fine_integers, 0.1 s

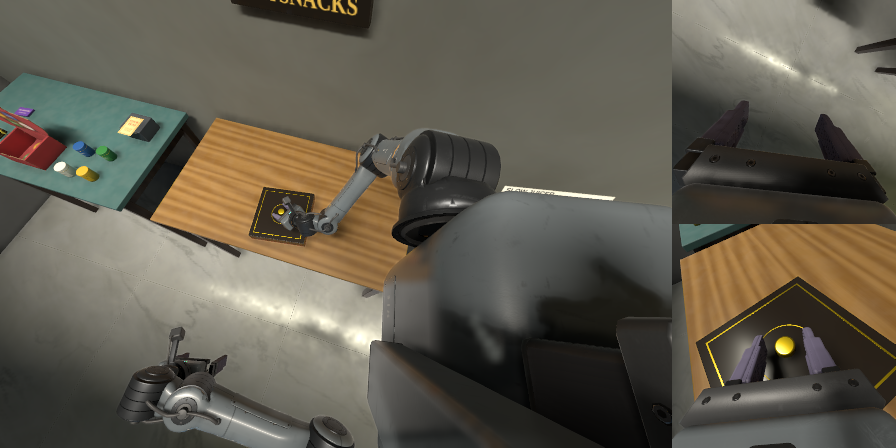R 446 -421 892, 69 -44 -57, -54 -84 0, 52. L 514 114 1049, 7 -6 -100, -100 -6 -6, 94. Base. Head -83 69. Camera 167 -55 1762, 4 -36 -93, -99 -12 0
44557,-42134,89179,24786,-7203,12883,5161,51429,11372,104939,-22763,21578,-1453,9400,0,0,0,-14540,12005

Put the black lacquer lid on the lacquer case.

43371,-41467,91579,24779,-7186,12875,5161,51413,11349,104936,-22764,21580,-1454,9400,18,-19,0,-14535,12005
